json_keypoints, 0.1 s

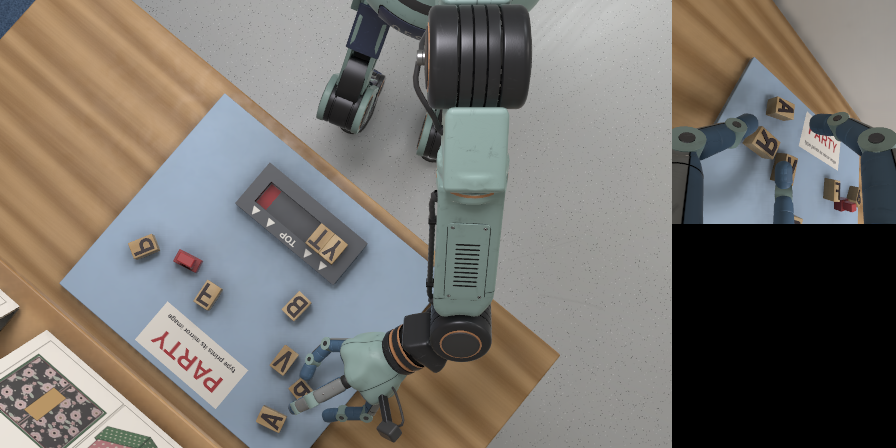R 620 27 76, 61 -55 -57, -38 -83 40, 54, tips 0 -35 146, 30 18 146, -30 17 146. Base. Camera 533 34 1386, -11 -4 -99, -33 95 0
{"arm": {"points": [546.8, 93.2, 144.9, 633.8, 57.8, 61.5, 605.7, -3.8, 91.0], "thumb": [0.0, -35.1, 146.4], "index": [30.0, 17.6, 146.3], "middle": [-30.3, 17.0, 146.3]}, "base": [0.0, 0.0, 0.000]}

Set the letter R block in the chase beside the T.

{"arm": {"points": [547.7, 90.0, 142.3, 634.7, 54.7, 59.0, 606.8, -6.8, 88.5], "thumb": [0.0, -35.7, 146.9], "index": [29.4, 16.8, 146.3], "middle": [-29.8, 17.0, 146.3]}}
